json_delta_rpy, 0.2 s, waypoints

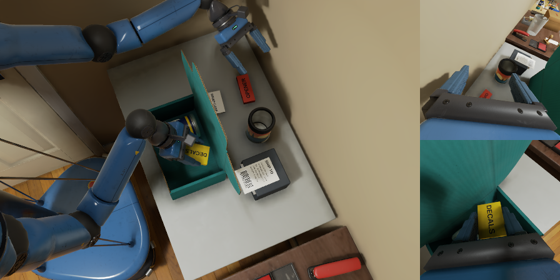R 501 -87 160, 50 -31 -81, -53 -85 0, 54. L 757 89 222, 33 -80 -50, -92 -38 0, 91. Base. Camera 400 -407 1301, 13 28 -95, 92 -40 0

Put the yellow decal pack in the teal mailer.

{"right": {"position": {"x": 0.2, "y": 0.0, "z": -13.3}, "grip": 0.55}, "left": {"position": {"x": 0.1, "y": 0.1, "z": 0.0}}}
